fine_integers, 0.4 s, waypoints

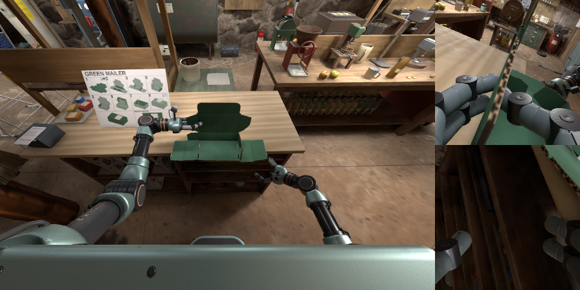R 488 -218 807, 62 62 -48, 72 -20 67, 67, tips 0 -43 145, 12 42 146, -12 41 146. L 615 79 994, 13 -99 -11, -94 -16 31, 0, tips 0 -5 139, 12 -15 144, -12 -23 145. Base. Head 0 53. Camera 124 0 1485, 60 0 -80, 0 -100 0
48764,-21756,80745,18132,19564,15783,6713,0,-4262,14541,1151,4183,14639,-1152,4139,14628,61546,7906,99430,15170,-9497,10291,0,0,-489,13938,1152,-1472,14416,-1151,-2278,14547,0,0,0,-2,9265

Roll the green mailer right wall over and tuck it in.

48764,-21756,86745,18227,19484,15697,6747,0,-4248,14532,1152,4231,14640,-1151,4158,14629,61276,7897,97834,15359,-9382,9962,0,0,-2281,12638,1152,256,13675,-1152,-165,13778,-5,-6,1,-9,9264
